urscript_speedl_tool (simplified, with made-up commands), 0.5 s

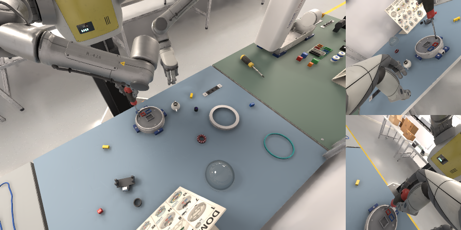R -190 494 470, 0 100 2, -85 -1 52, 26, tips 15 28 134, 25 70 135, 7 71 135, -11 65 132. L -48 612 675, 0 100 0, -40 0 92, 42, tips 14 -22 134, 26 -80 135, 7 -80 135, -11 -44 71. Base. Camera 705, -3 81 59, 100 4 0

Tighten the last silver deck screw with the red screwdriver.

right: speedl(in_tool([-0.003, -0.004, -0.002, 0.00, 0.02, -2.06]), a=5)
right: rq_move(228)
right: set_thumb([0.000, 0.000, 0.000])
right: set_index([0.000, 0.000, 0.000])
right: set_middle([0.000, 0.000, 0.000])
right: set_ring([0.000, 0.000, 0.000])
left: speedl(in_tool([0.000, 0.000, 0.000, 0.00, 0.00, 0.00]), a=5)
left: rq_move(152)
left: set_thumb([0.000, 0.000, 0.000])
left: set_index([0.000, 0.000, 0.000])
left: set_middle([0.000, 0.000, 0.000])
left: set_ring([0.000, 0.000, 0.000])
set_base([0.000, 0.000, 0.000])
